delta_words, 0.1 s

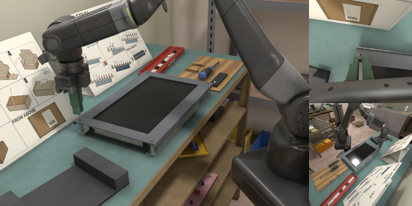R -237 466 865, 0 100 0, 28 0 96, 7. Base. Camera 549, -2 47 88, 100 4 0

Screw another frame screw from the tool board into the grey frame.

R down 7 close 2 B500500500
